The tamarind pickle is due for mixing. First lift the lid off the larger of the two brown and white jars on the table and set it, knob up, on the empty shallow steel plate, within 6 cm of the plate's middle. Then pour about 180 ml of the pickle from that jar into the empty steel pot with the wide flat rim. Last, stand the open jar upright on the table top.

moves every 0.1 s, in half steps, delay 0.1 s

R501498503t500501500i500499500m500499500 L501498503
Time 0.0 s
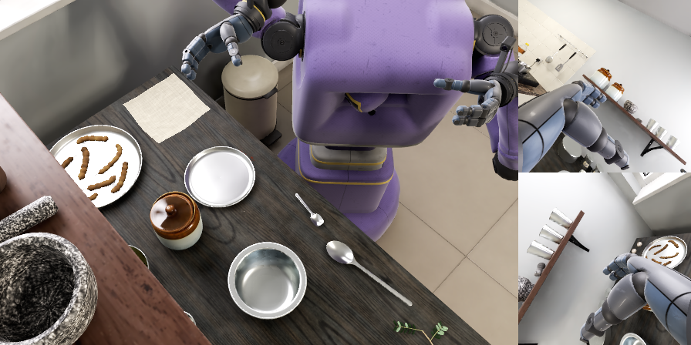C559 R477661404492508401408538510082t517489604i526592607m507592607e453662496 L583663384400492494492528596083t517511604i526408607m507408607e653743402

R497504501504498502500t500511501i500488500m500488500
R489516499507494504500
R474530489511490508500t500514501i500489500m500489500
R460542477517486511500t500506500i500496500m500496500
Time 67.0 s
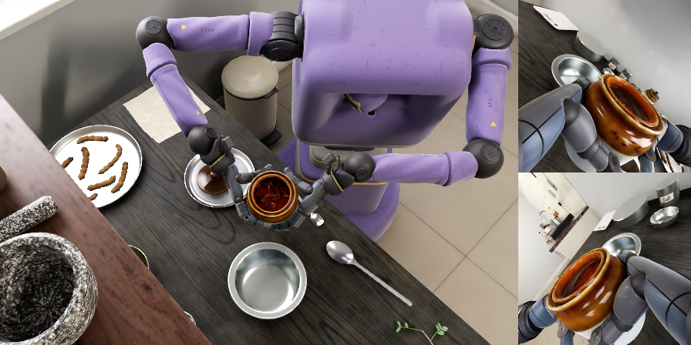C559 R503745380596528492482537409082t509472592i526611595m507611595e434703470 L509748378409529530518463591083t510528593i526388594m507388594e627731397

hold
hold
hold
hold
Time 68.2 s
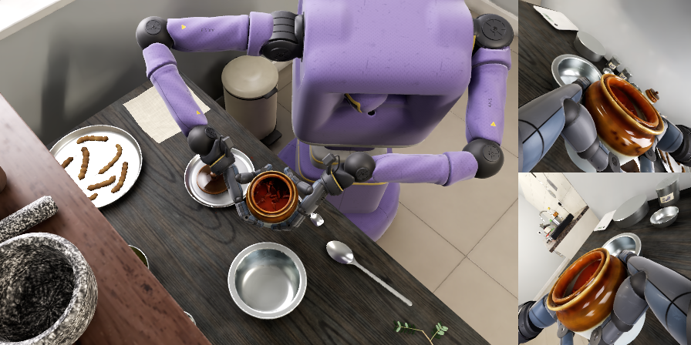C559 R503745380596528492482537409082t509472592i526611595m507611595e434703470 L509748378409529530518463591083t510528593i526388594m507388594e627731397

hold
hold
hold
hold
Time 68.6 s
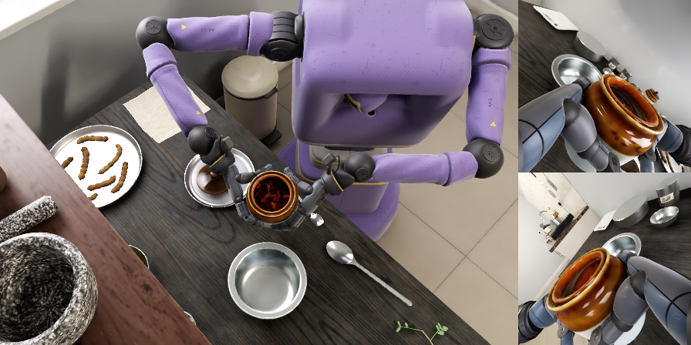C559 R503745380596528492482537409082t509472592i526611595m507611595e434703470 L509748378409529530518463591083t510528593i526388594m507388594e627731397

hold
hold
hold
hold
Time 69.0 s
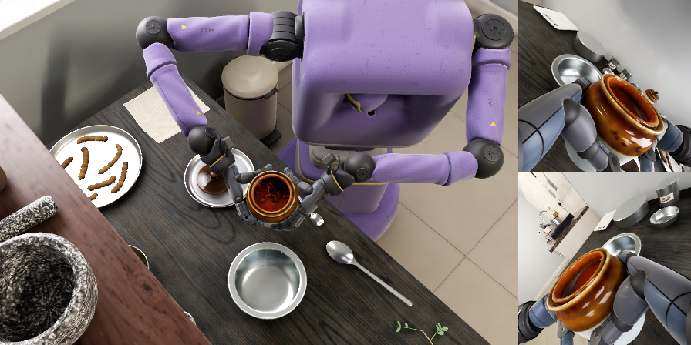C559 R503745380596528492482537409082t509472592i526611595m507611595e434703470 L509748378409529530518463591083t510528593i526388594m507388594e627731397

hold
hold
hold
hold
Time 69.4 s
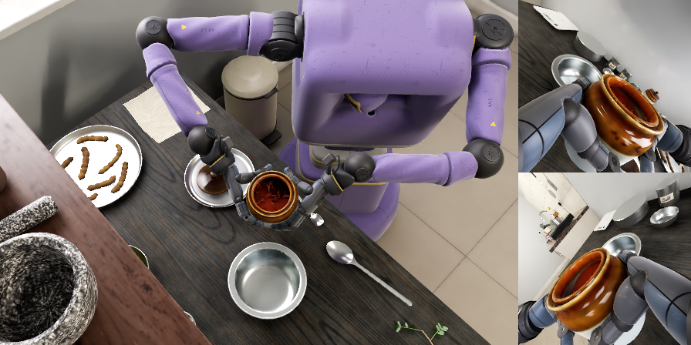C559 R503745380596528492482537409082t509472592i526611595m507611595e434703470 L509748378409529530518463591083t510528593i526388594m507388594e627731397

hold
hold
hold
hold
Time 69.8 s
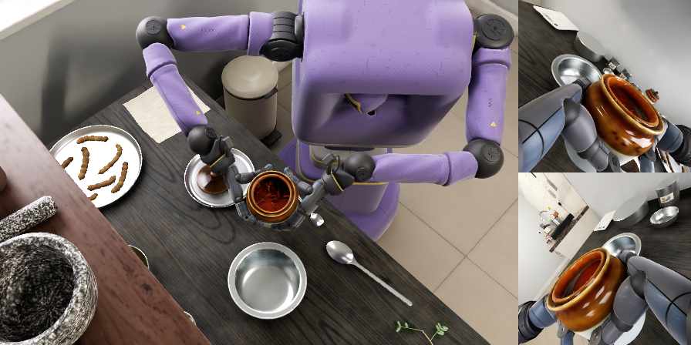C559 R503745380596528492482537409082t509472592i526611595m507611595e434703470 L509748378409529530518463591083t510528593i526388594m507388594e627731397

hold
hold
hold
hold
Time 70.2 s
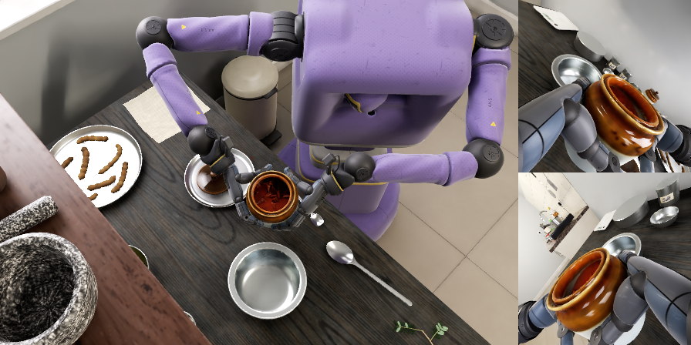C559 R503745380596528492482537409082t509472592i526611595m507611595e434703470 L509748378409529530518463591083t510528593i526388594m507388594e627731397

R515490506 L481486519
R515488501502500501500 L480486517500500500500
R514488499504500500500 L480484512503500499500
R514488494506498501500 L480484508506498501500
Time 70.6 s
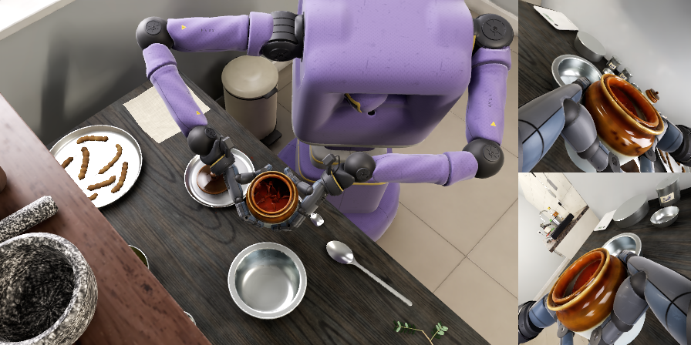C559 R503744380596528493482537409082t509472592i526611595m507611595e434703469 L509748378409529530518463591083t510528593i526388594m507388594e627731397

R515486488508496502500 L482482504507496499500
R516486483511494501500 L482482500510494498500
R516486479513494500500 L482480495513494498500
R517486477514494499500 L483482493513494498500e473474499
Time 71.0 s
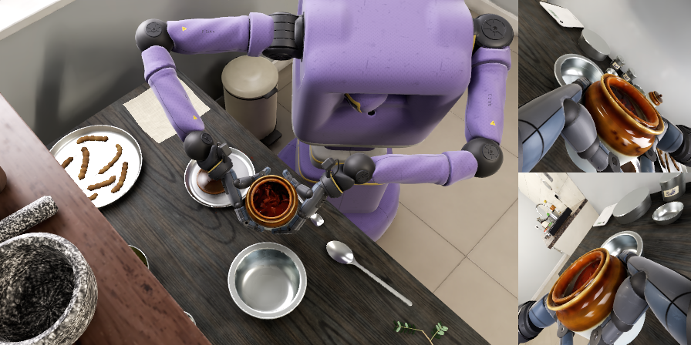C559 R502744377596527498486543411082t509472592i526611595m507611595e435701465 L509747375408528528514457589083t510528593i526389594m507389594e626729397

R518486478514494499500 L484482492514494499500e473468499
R519488481515494501500 L484484496514494499500e473470499
R520488483515494501500 L483484498514494499500e472472501
R519488485516494499500 L483486498515494497500
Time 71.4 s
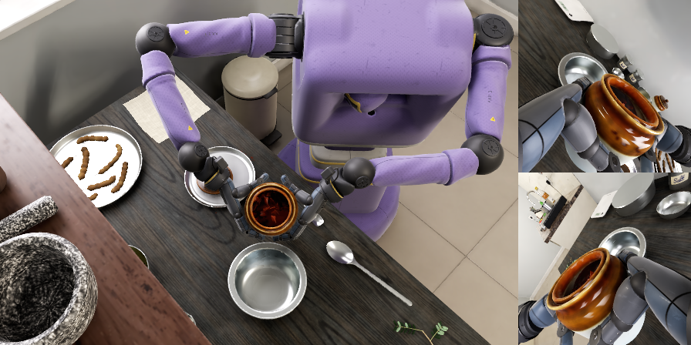C559 R502743372596526506491553416082t510472592i526611595m507611595e437696456 L509746370407526526509447584083t511528593i526389594m507389594e624724396

R520488488516494499500 L484486501517494498500
R521490491515494501500 L483488502514496499500
R520490492513496500500 L485488503512498499500
R521490495511496501500 L484486505512498499500
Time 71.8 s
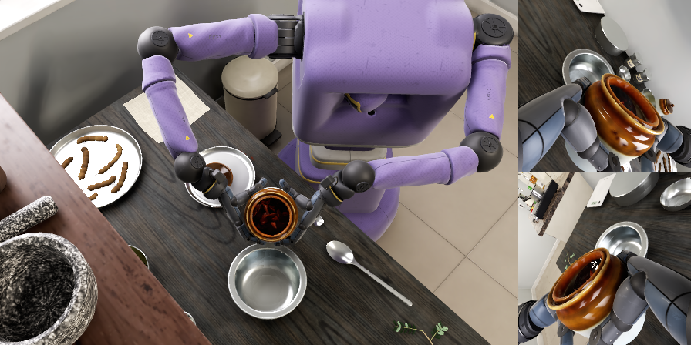C559 R502743368596523514496563423082t510472592i526611595m507611595e440693449 L509746367406524525504437577083t511528593i526389594m507389594e622722396

R521490495511496501500 L484486505510498498500
R520488497 L485486508507498499500
R521488500504498502500 L484486509
hold
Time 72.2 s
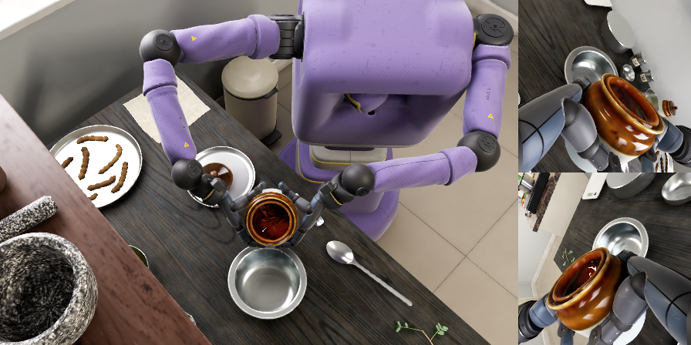C559 R502743367596521517498569428082t510472592i526611595m507611595e442692446 L508745366406522524502431572083t511528593i526389594m507389594e621722396

hold
hold
hold
hold
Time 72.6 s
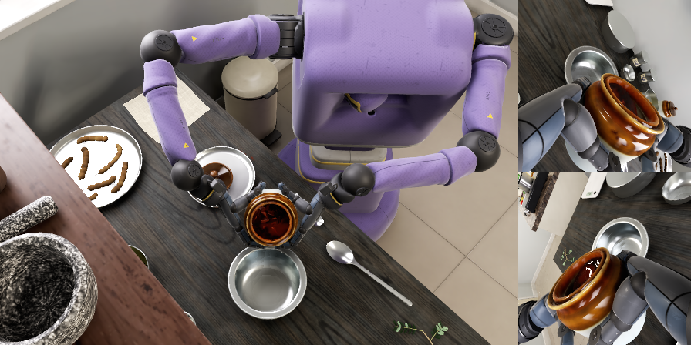C559 R502742366596521518498570428082t510472592i526611595m507611594e443691445 L508745366406522524502430572083t511528593i526389594m507389594e621722397

hold
hold
hold
hold
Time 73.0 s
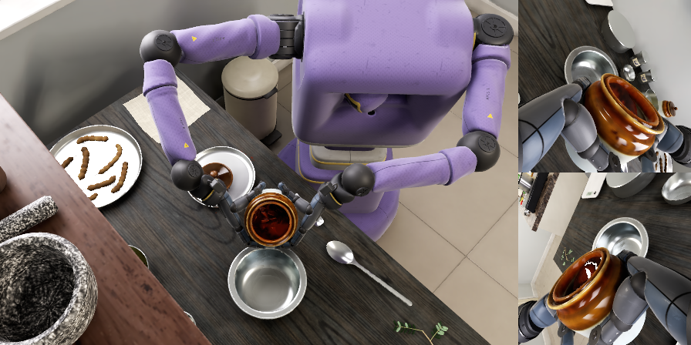C559 R502742366596521518498570428082t510472592i526611595m507611594e443691445 L508745366406522524502430572083t511528593i526389594m507389594e621722397

hold
hold
hold
hold
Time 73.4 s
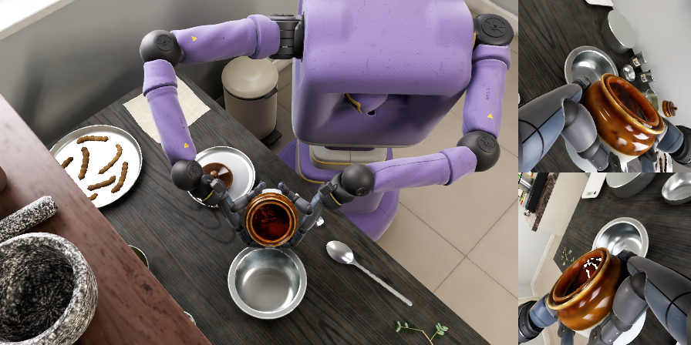C559 R502742366596521518498570428082t510472592i526611595m507611594e443691445 L508745366406522524502430572083t511528593i526389594m507389594e621722397

hold
L485488512
hold
hold
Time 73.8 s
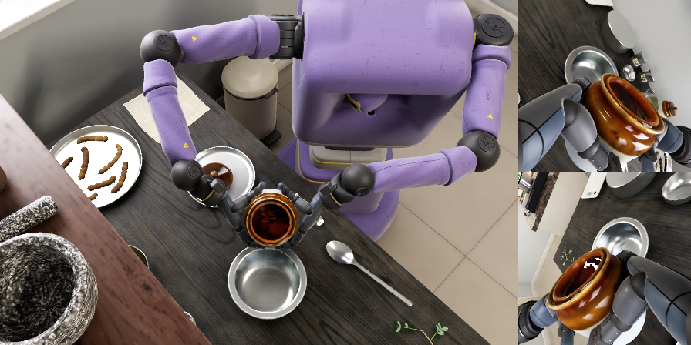C559 R502742366596521518498570428082t510472592i526611594m507611594e443691445 L508745365406522524502430572083t511528593i526389594m507389594e621722397

hold
hold
hold
hold
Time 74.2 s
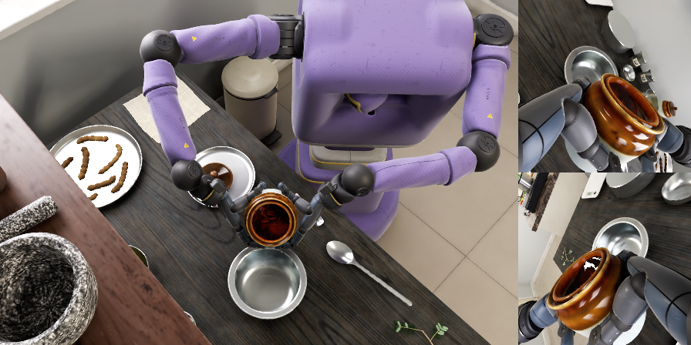C559 R502742366596521518498570428082t510472592i526611594m507611594e443691445 L508745365406522524502430572083t511528593i526389594m507389594e621722397

hold
hold
hold
hold
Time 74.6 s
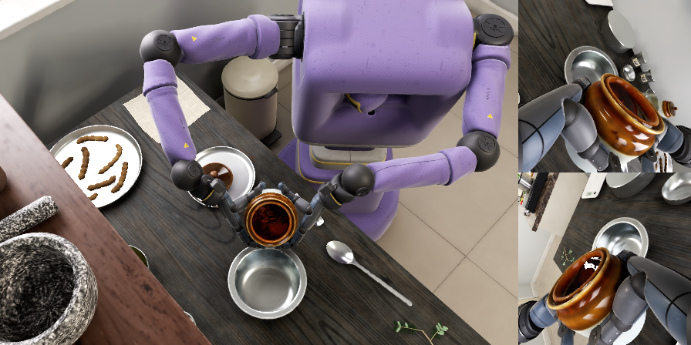C559 R502742366596521518498570428082t510472592i526611594m507611594e443691445 L508745365406522524502430572083t511528593i526389594m507389594e621722397

hold
hold
hold
hold
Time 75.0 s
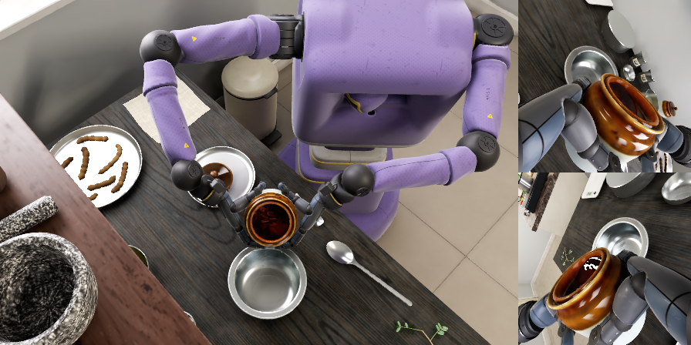C559 R502742366596521518498570428082t510472592i526611594m507611594e443691445 L508745365406522524502430572083t511528593i526389594m507389594e621722397

hold
hold
hold
hold
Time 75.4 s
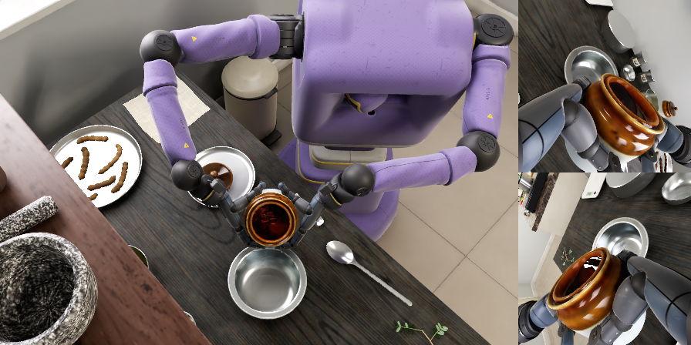C559 R502742366596521518498570428082t510471592i526611594m507611594e443691445 L508745365406522524502430572083t511528593i526389594m507389594e621722397

hold
hold
hold
hold
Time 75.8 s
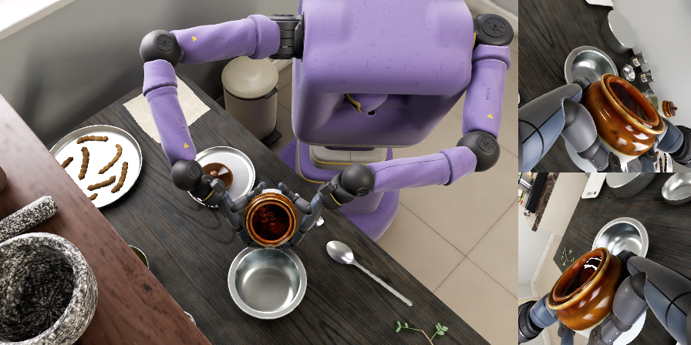C559 R502742366596521518498570428082t510471592i526611594m507611594e443691445 L508745365406522524502430572083t511528593i526389594m507389594e621722397

hold
hold
hold
hold
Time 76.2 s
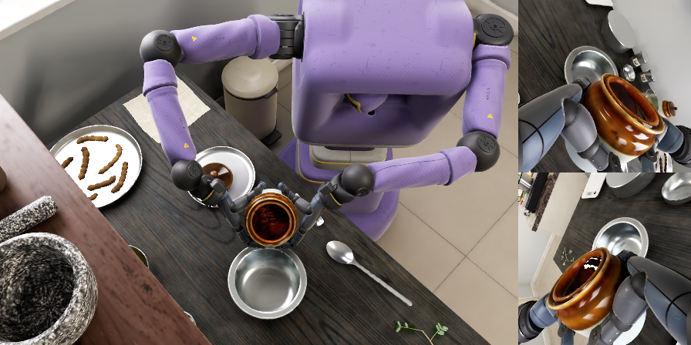C559 R502742366596521518498570428082t510471592i526611594m507611594e443691445 L508745365406522524502430572083t511528593i526389594m507389594e621722397

hold
hold
hold
hold
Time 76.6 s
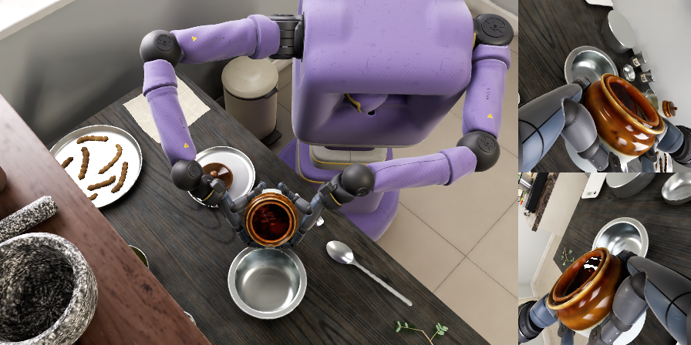C559 R502742366596521518498570428082t510471592i526611594m507611594e443691445 L508745366406522524502430572083t511528593i526389594m507389594e621722397

hold
hold
hold
hold
